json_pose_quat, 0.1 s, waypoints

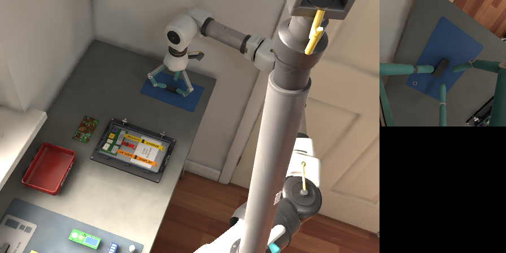R 686 -334 790, 0 0 -100, -55 84 0, 46, tips 0 -29 168, 26 15 167, -25 14 168. Camera -29 344 2037, 37 -42 -83, -62 -77 11
{"arm": {"position": [0.686, -0.334, 0.790], "rotation": [0.002, -0.285, 0.959, 0.000], "gripper": 0.046, "thumb": [0.000, -0.029, 0.168], "index": [0.026, 0.015, 0.167], "middle": [-0.025, 0.014, 0.168]}}

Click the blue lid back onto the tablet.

{"arm": {"position": [0.686, -0.334, 0.783], "rotation": [0.003, -0.282, 0.959, 0.000], "gripper": 0.045, "thumb": [0.000, -0.030, 0.168], "middle": [-0.026, 0.014, 0.168]}}
